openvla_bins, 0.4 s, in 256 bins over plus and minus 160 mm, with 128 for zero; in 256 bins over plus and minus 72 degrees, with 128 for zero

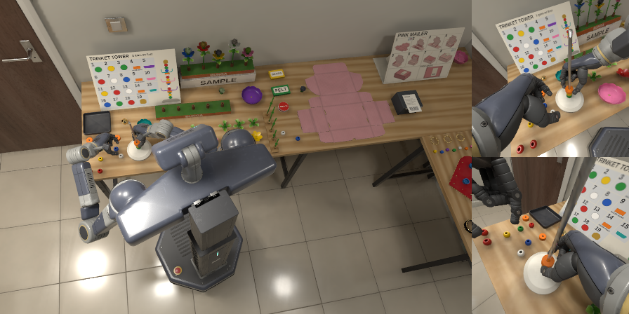R -480 -74 1735, -40 60 69, -64 -72 26, 17, tips 16 24 125, 15 67 126, 6 44 68, -10 41 60, -22 40 54. L -544 -44 1627, 35 34 87, 9 91 -39, 25, tips 15 -19 124, 15 -74 125, 6 -44 74, -10 -40 66, -21 -39 59. Base. Camera 1685, 8 -40 -91

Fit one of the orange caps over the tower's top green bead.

136 117 116 128 128 127 75 128 121 128 128 136 128 128 128 130 128 128 130 128 128 130 128 128 128 128 128 128 65 128 128 128 128 128 128 128 128 128 128 128 128 128 128 128 128 128 128
